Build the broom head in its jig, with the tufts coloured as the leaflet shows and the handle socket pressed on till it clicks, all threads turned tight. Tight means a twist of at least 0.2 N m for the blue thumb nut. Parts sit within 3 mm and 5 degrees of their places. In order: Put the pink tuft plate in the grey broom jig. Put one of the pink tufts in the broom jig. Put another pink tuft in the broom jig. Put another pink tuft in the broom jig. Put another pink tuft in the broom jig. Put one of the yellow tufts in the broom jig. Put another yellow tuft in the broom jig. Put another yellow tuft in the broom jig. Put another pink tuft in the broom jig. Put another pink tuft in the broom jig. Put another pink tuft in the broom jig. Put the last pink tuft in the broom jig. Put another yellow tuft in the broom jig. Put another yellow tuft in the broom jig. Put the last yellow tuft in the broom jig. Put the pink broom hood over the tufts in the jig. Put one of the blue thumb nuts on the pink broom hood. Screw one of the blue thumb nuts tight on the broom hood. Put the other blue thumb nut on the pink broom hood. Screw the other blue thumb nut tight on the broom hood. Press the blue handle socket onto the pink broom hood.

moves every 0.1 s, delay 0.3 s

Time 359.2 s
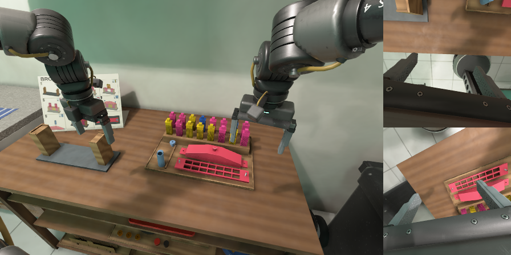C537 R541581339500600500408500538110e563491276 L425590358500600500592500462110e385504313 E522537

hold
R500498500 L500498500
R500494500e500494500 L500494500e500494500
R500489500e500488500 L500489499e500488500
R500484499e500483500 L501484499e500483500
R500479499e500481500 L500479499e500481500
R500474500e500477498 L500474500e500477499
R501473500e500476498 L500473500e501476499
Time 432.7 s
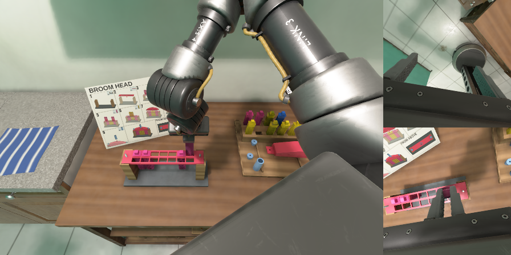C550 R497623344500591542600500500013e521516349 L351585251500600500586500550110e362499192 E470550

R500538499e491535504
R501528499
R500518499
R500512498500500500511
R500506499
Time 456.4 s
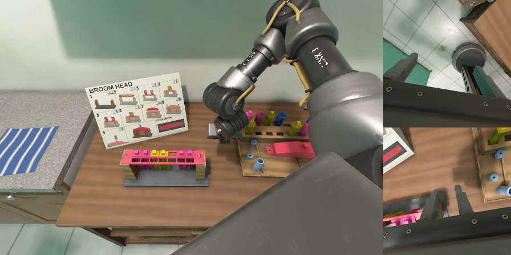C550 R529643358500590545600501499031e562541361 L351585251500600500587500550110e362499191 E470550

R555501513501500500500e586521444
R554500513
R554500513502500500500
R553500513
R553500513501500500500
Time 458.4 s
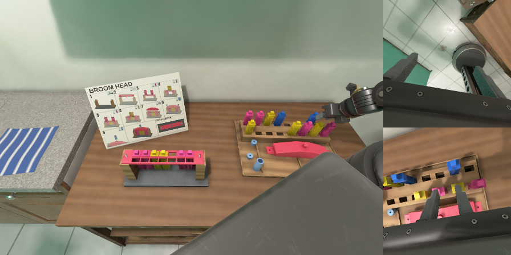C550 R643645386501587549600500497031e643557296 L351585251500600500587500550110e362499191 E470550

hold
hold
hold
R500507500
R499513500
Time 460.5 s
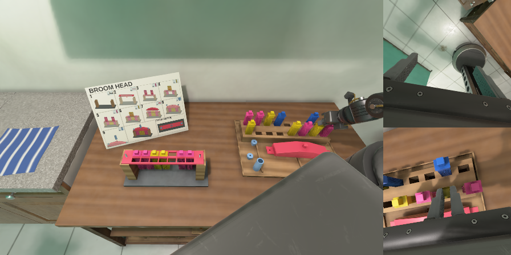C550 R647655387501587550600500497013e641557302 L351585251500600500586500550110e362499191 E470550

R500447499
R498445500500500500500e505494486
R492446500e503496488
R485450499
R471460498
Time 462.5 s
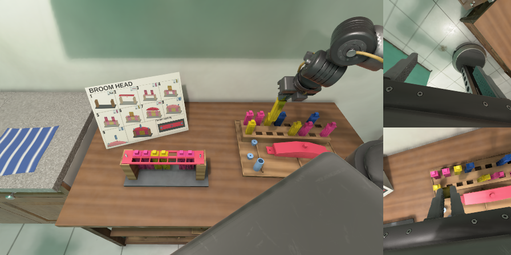C550 R584612380502586550600499497013e634550316 L351585250500600500587500550110e362499191 E470550

R487500499
R488500498e492499511
R488499497e491491512 Le501499500
R477499494e482482521
R458497491500500500500e466468537
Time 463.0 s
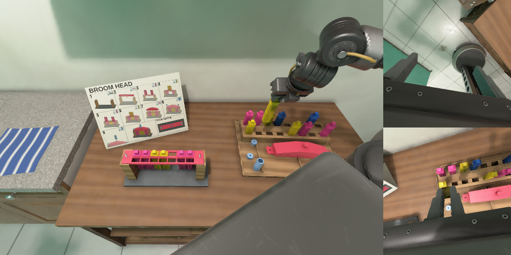C550 R577612379501586550600500498013e631550321 L351585251500600500587500550110e362499191 E470550

R444497486e448455550
R442498485e436451549
R443501483e429454542
R446499483e421454534
R449499481e417461526
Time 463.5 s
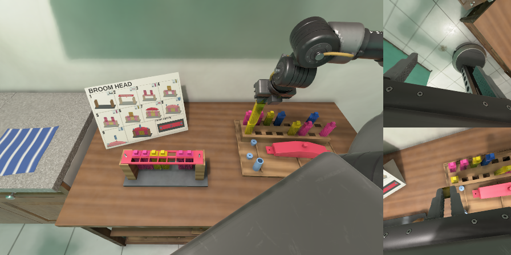C550 R560612376500586551600501498013e616539336 L351585251500600500586500550110e361499192 E470550

R448500480499499500500e416471520
R447501479e413473510
R447500479e414475500
R447499479e420481493
R448499477
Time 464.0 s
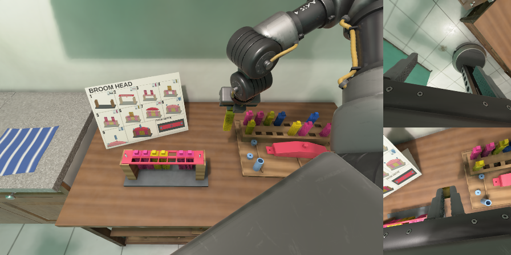C550 R532612366501586550600500499013e575518353 L351585251500600500587500550110e362499192 E470550

R450500477
R450500477
R451500479
R454500480e452495477
R462506483500499501500e457495476
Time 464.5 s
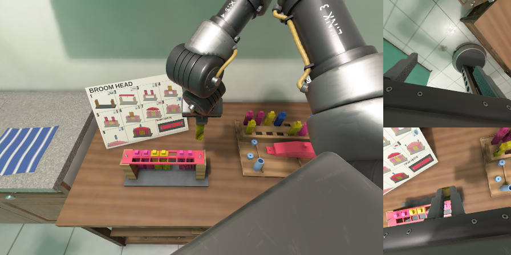C550 R504612355501587550600499499013e533509350 L351585251500600500586500550110e363499192 E470550

R474513488e467503483
R486516494
R496515499
R501509501
hold
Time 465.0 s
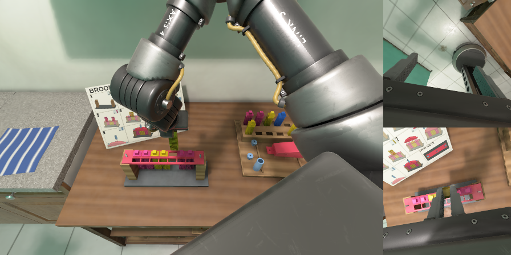C550 R482615345501587550600500499013e508509339 L351585251500600500587500550110e363499192 E470550

hold
R500500499
hold
R501502500
R501504500
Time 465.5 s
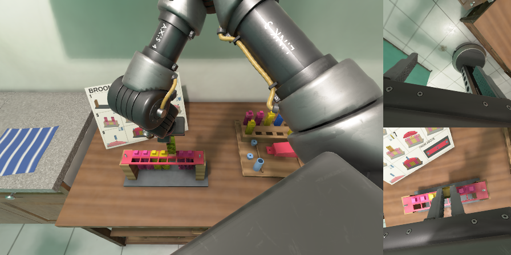C550 R481619344500587550600500500013e505512339 L351585250500600500586500550110e362499191 E470550

R501508500
R500511500
R499521500
R500532500
R500541500
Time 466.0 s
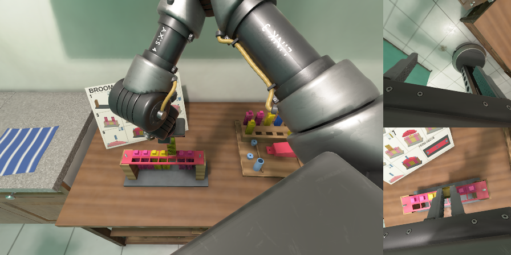C550 R481621344500587550600500500013e504515340 L351585251500600500586500550110e362499191 E470550

R500545500e485540502
R500540500
R501530499
R500520498
R501514498500500500511
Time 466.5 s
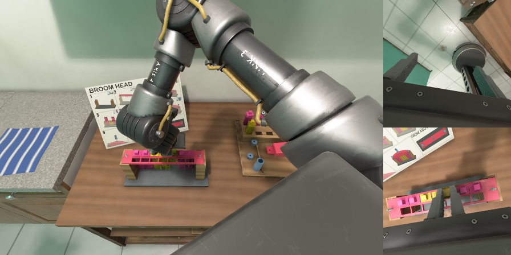C550 R481639344500587550600500499013e499530342 L351585251500600500587500550110e362499191 E470550

R500508499
hold
R500500500
hold
hold
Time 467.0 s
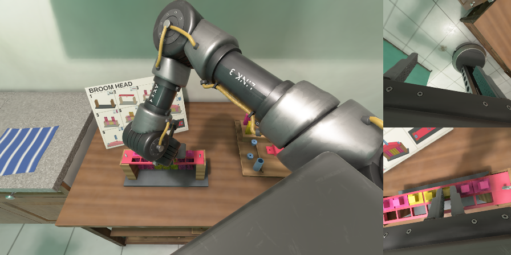C550 R481649344500587550600500499015e496541342 L351585251500600500586500550110e362499191 E470550

R501492500
R503485502500500500507
R512481508
R524482515
R535489524499500500500e547494527
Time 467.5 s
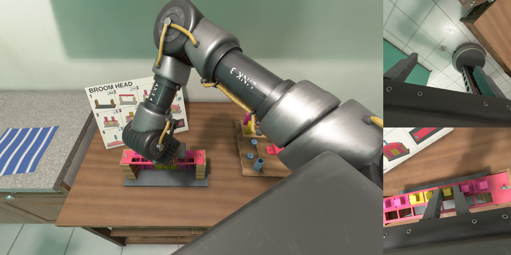C550 R481646344500587550600500500024e497538342 L351585251500600500587500550110e362499191 E470550

R542498529498501500500e562504533
R546502532e572511532
R547502532499500500500e577512526
R546502531499500500500e581514519
R546502530499501500500e583513511
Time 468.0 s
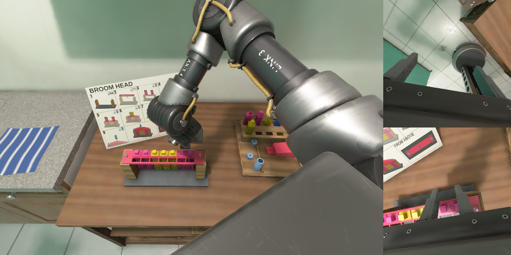C550 R497642355501587548600500499031e516535353 L351585251500600500587500550110e362499192 E470550

R545501530499501500500e584516503
R545501530499500500500e584519495
R546502531499500500500e579518488
R546503531e572518483
R545502531499500500500e563515479
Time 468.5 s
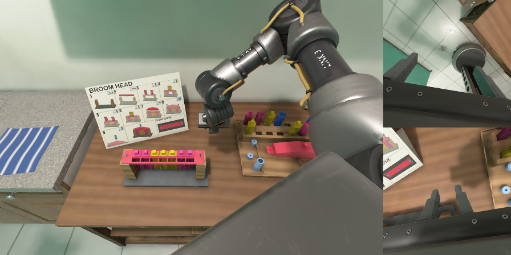C550 R521643372501589546600500498031e559542361 L351585251500600500587500550110e362499192 E470550

R546501530e554508478
R546501531499501500500
R545501531
R544502530499500500500
R542502528499500500500
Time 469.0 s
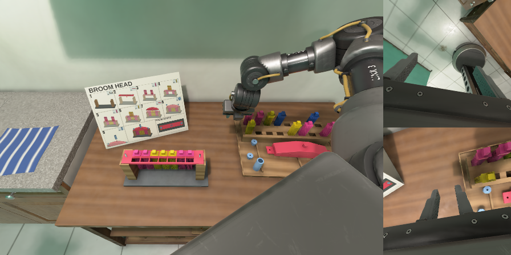C550 R546644388502590544600499498031e595550352 L351585251500600500586500550110e362499191 E470550

R535507523
R526511518
R514512510500500500500
R505511503
R500507500
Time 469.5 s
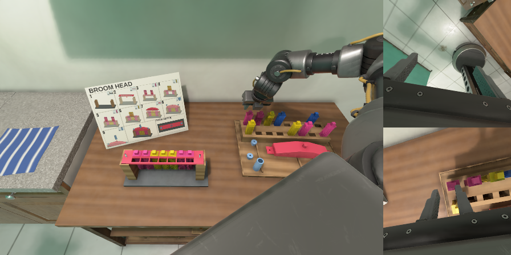C550 R567647403502591542600499497031e609552343 L351585251500600500587500550110e362499191 E470550

hold
hold
hold
R500506500
R500512500e494501504
R500513500e494502504
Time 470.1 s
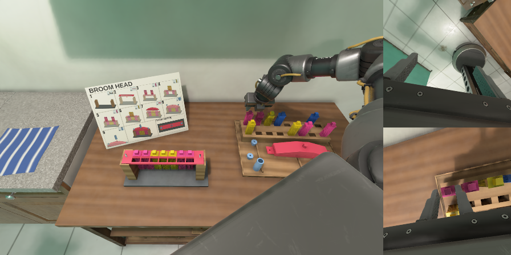C550 R570650405502591542600499497031e610554343 L351585251500600500587500550110e362499191 E470550

R499510501
R500507500
hold
R500500499
R500500499500500500469
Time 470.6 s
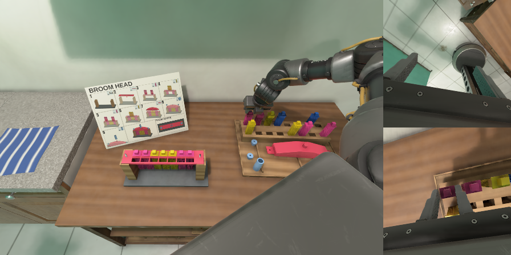C550 R570655405502591542600499497031e608555344 L351585250500600500586500550110e362499191 E470550

hold
hold
hold
hold
hold
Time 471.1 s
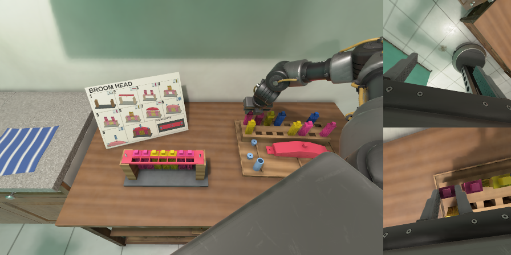C550 R570656405502591542600499497016e608555344 L351585251500600500587500550110e362499191 E470550

R500498500
R500491500
R500482500
R500467500
R500455500
R500446500
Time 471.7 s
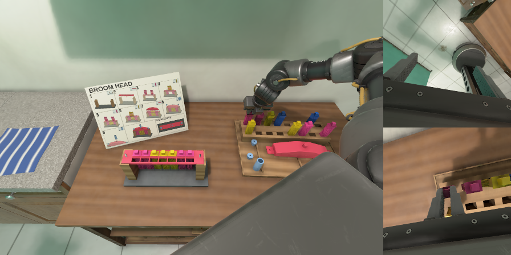C550 R570654405502591542600499497013e608555344 L351585251500600500586500550110e362499191 E470550

R498444499
R493445496e503480496
R484449492e497480501
R471460485e489481507
R460472479e479482514
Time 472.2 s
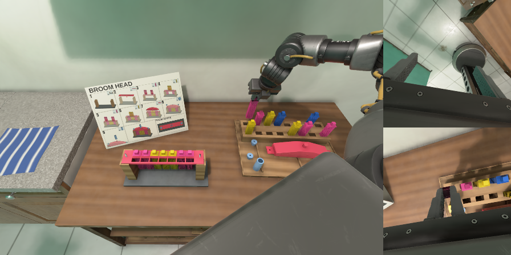C550 R569631405501590543600500497013e614547340 L351585251500600500586500550110e362499192 E470550

R453485475e471479518
R449495474e463477521
R448499473499499500500e456475521
R450500473e452476519
R450500472e449480518
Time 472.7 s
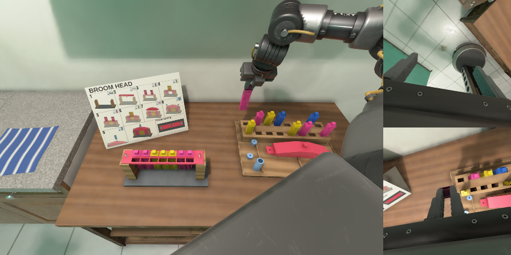C550 R553612396502590543600500497013e606537344 L351585251500600500586500550110e362499192 E470550

R449500472e443478515
R450500473e439477511
R450500473e438480507
R451500472500499500500e438485503
R451500472e435482497
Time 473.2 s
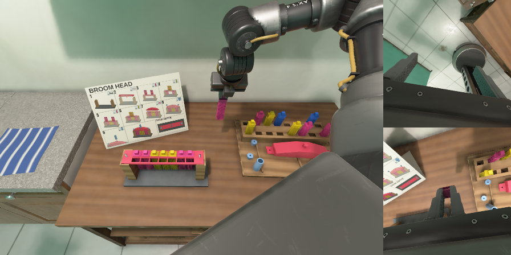C550 R526612381501591542600500497013e580525354 L351585251500600500586500550110e362499192 E470550

R451499473e435483492
R451499473e439490490
R450500472e442497488
R450500473e443493482
R451500474e444489476
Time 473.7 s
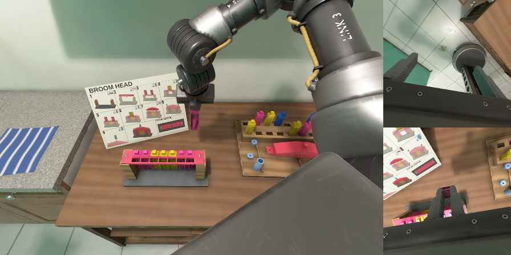C550 R500612367501590543600500498013e545515354 L351585251500600500587500550110e362499191 E470550

R451499473500499500500e447493474
R450500472e451501475
R451500473e456504475
R453500475500499501500e460505475
R458501478
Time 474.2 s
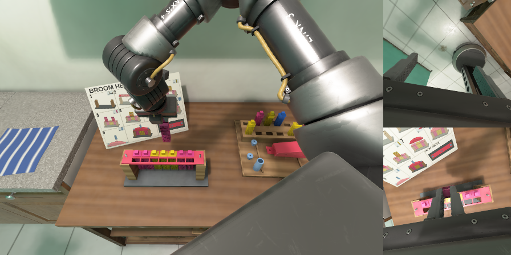C550 R473612352501590543600499499013e514511343 L351585251500600500587500550110e362499191 E470550

R467508482
R478515487
R489516494
R497513499
R501507501
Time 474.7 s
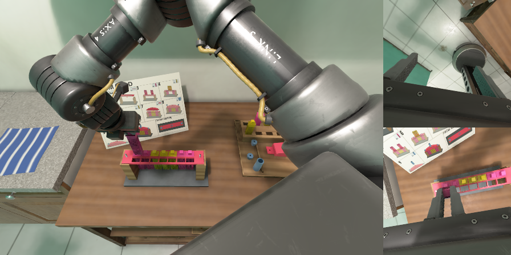C550 R448615338501591542600500499013e491517330 L351585251500600500586500550110e362499192 E470550

R501502500
hold
hold
R501503500
R501506500
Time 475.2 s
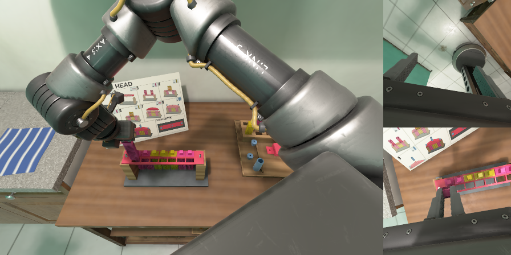C550 R446619337500591542600500500013e489520330 L351585251500600500587500550110e362499191 E470550

R501509500
R501514500
R500524500
R500534500
R500543500e490531500
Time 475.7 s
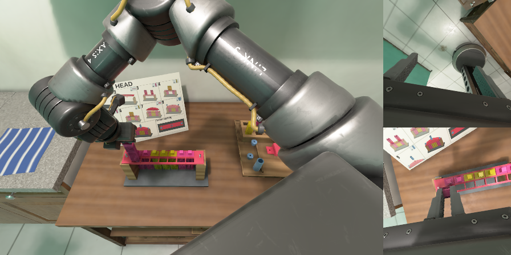C550 R446621337500591542600500500013e489522330 L351585251500600500586500550110e362499192 E470550

R500545500e492538502
R500537500e497538505
R501528500e498530503
R501518501e499517501
R500512501500500500511
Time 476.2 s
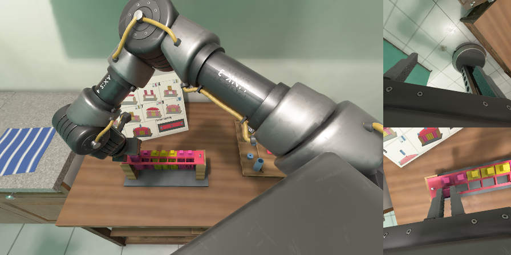C550 R446640337500591542600500500013e485537331 L351585251500600500586500550110e362499192 E470550

R500506500
hold
hold
hold
hold
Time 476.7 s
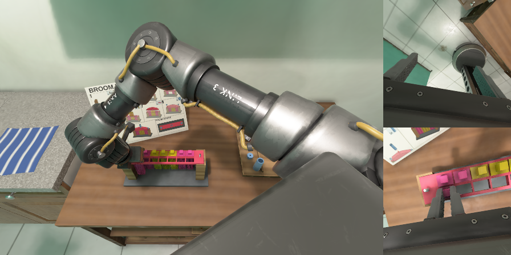C550 R446649338501591542600500499013e484546332 L351585251500600500586500550110e362498192 E470550

R501493500
R503485502500500500507
R513480506
R525481511
R536488518
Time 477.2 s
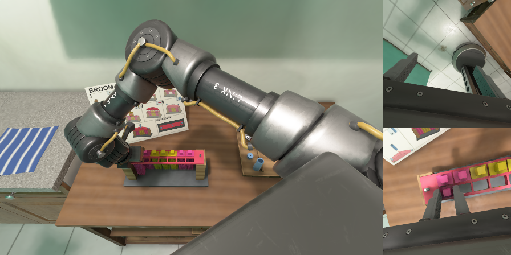C550 R447647338500591542600500500030e484545332 L351585251500600500586500550110e362499191 E470550

R545497523
R549501524e539493528
R549502524e539494525
R549502523500501500500e541495523
R549501523e546498523
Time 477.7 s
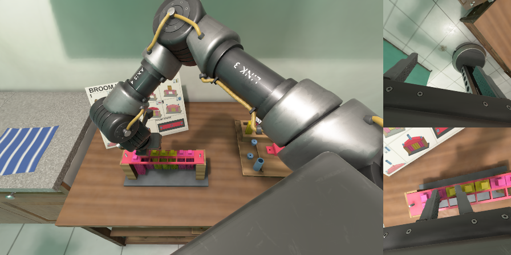C550 R464641346500591542600500500031e497538342 L351585251500600500586500550110e362499192 E470550

R549501523e554506524
R549501523e559508522
R550502524e559507517
R548501524e563510513
R548501523e567512509
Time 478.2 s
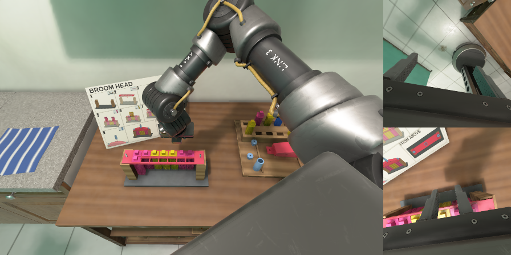C550 R490642359500591542600500499031e521537355 L351585251500600500587500550110e362499192 E470550

R549501523500501500500e568513504
R548501523e568512498
R548502523e568515493
R549502523e568515488
R550501524e565510482
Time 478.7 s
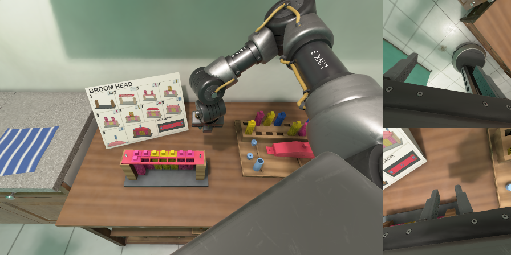C550 R516643372501591542600500498031e556542361 L351585251500600500587500550110e362499191 E470550

R549501524
R548500523
R548500523500501500500
R548501524
R548502523
